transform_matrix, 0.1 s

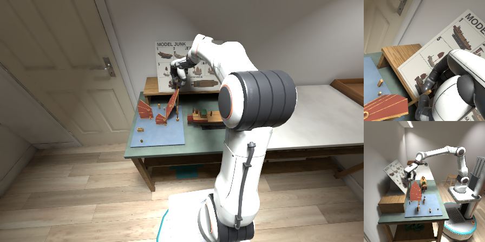R 728 73 214, 8 7 -99, 89 43 10, 0, tips 24 53 154, 27 77 156, 9 62 97, -14 57 87, -30 57 78. Base. Head -8 47. Camera 21 145 648, 67 -10 -73, -14 -99 0
matrix: -0.439 0.895 0.079 0.728 0.898 0.435 0.069 0.073 0.027 0.101 -0.994 0.214; gripper: 0.000; thumb: 0.024 0.053 0.154; index: 0.027 0.077 0.156; middle: 0.009 0.062 0.097; ring: -0.014 0.057 0.087; little: -0.030 0.057 0.078
base: 0.000 0.000 0.000
head: -0.140 0.822

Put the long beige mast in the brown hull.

matrix: -0.439 0.895 0.079 0.728 0.898 0.435 0.069 0.073 0.027 0.101 -0.995 0.214; thumb: 0.025 0.058 0.152; index: 0.027 0.073 0.154; middle: 0.009 0.062 0.094; ring: -0.014 0.058 0.084; little: -0.030 0.058 0.076
